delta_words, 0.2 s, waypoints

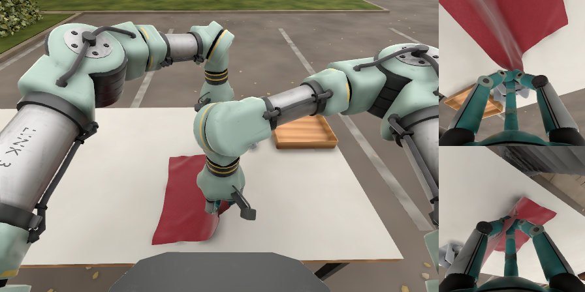R -1 440 240, -4 100 0, -100 -4 -1, 0, tips 0 -7 148, 0 8 147, -8 1 149. L -3 410 504, 3 100 0, -100 3 -1, 0, tips 0 8 148, 4 -2 145, -5 -6 149. Base. Head 0 45. Camera 1396, 0 71 70, 100 0 0

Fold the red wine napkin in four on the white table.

R down 1 near 1 tipaway 0 open 8t500515492i487485489m520492488 L right 1 down 1 tipaway 0 open 12t500482490i484510488m521514485 B500500500 E500500
